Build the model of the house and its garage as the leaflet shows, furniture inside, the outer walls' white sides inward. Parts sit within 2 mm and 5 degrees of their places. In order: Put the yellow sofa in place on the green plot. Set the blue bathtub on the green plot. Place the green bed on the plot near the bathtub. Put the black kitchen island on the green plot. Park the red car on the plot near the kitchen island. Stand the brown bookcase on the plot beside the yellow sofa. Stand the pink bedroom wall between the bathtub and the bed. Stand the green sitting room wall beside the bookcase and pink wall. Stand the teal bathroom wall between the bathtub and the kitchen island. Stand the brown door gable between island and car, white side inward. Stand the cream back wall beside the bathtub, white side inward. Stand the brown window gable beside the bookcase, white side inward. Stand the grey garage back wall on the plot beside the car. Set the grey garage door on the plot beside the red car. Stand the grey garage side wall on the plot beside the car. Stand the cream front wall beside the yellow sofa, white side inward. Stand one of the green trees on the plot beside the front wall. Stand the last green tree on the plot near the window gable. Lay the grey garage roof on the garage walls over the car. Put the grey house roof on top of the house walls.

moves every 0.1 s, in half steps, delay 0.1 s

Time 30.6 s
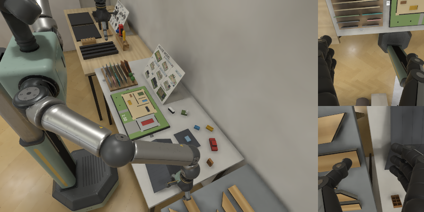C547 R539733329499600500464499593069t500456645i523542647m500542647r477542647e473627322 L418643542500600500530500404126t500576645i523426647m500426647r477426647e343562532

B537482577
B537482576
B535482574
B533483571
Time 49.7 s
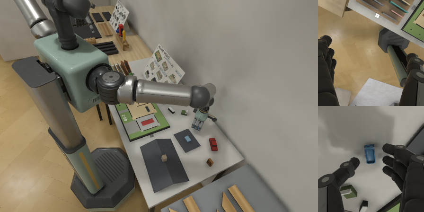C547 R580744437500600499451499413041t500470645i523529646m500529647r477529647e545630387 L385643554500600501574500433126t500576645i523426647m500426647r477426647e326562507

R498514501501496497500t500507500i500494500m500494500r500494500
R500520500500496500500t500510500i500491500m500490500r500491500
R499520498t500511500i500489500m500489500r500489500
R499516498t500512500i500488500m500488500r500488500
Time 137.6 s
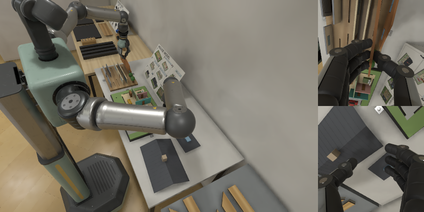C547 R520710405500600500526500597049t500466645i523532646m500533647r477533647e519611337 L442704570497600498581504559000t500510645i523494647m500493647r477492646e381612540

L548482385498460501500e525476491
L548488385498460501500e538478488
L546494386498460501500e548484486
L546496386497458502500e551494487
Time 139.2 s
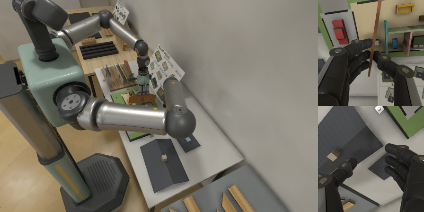C547 R521710405500600500526500597049t500466645i523532646m500533647r477533647e519611337 L486709471500600490471509595000t500510645i523494647m500493647r477492646e427613520

L525552430499474498500
L512552459500486500500
L501546487500494500500
L497528499499498498500
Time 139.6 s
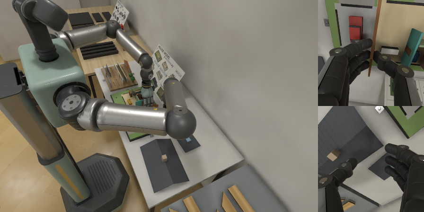C547 R521711405500600500526500597049t500466645i523532646m500533647r477533647e519611337 L491721458501599490456509589000t500510645i523494647m500493647r477492646e437623510

L497510502m500514493
hold
hold
hold
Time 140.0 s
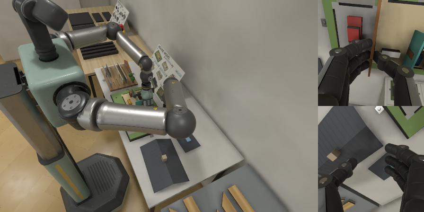C547 R520710405500600500526500597049t500466645i523532646m500533647r477533647e519611337 L491724458502599490455510589000t500510645i523494647m500494647r477492646e437625510

hold
hold
L496498505
hold
hold
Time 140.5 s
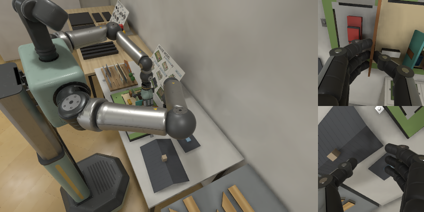C547 R521711405500600500526500597049t500466645i523532646m500533647r477533647e519611337 L491723458502599490455510589000t500510645i523494647m500494647r477492646e437625510

hold
L496498500500498500500
L494498499502496499500
L493498497502494499500
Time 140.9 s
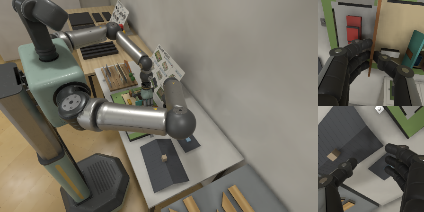C547 R521711405500600500526500597049t500466645i523532646m500533647r477533647e519611337 L491723459502599490454510588000t500510645i523494647m500494647r477492646e437625510

hold
L496502500
L496506500
L497508499
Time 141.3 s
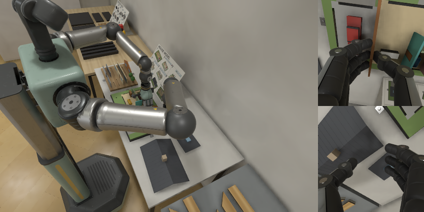C547 R521711405500600500526500597049t500466645i523532646m500533647r477533647e519611337 L490724458503600490453510588000t500510645i523494647m500494647r477492646e437626510

L498506501
L502502503
L502500503
L498500501501500497500
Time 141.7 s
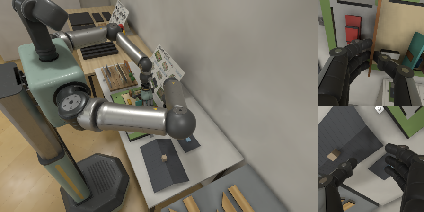C547 R521711405500600500526500597049t500466645i523532646m500533647r477533647e519611337 L491725459503600490453510588000t500510645i523494647m500494647r477492646e437627510

L496502500
L492504498501500494500
L491504496
L493502497
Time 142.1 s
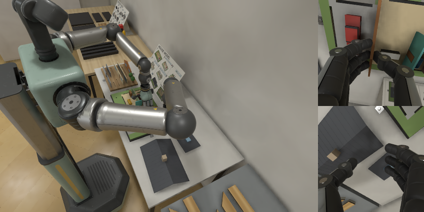C547 R521711405500600500526500597049t500466645i523532646m500533647r477533647e519611337 L491726459505599491453510588000t500510645i523494647m500494647r477492646e437627510

L496500500
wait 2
Lt500483492i500509496m500512495r500509496
Lt500493497i500504498m500505498r500504498
Lt500501500i500499500m500499500r500499500
L497498499
Li500499500m500499500r500499500
Lt500500499r500499500
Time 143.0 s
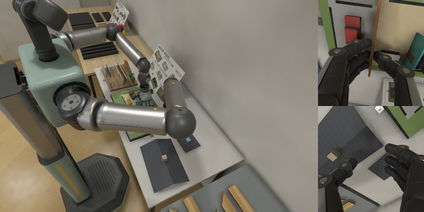C547 R521711405500600500526500597049t500466645i523532646m500533647r477533647e519611337 L490727458506599491453510588002t500512645i523493647m500492648r477491646e437627511

L498494501t500502500i500498500m500498500r500498500
L497488502t500506500i500493500m500493499r500494500
L497472502t500510500i500490500m500489499r500491500
L493458507502504499500t500510499i500488499m500488499r500489500
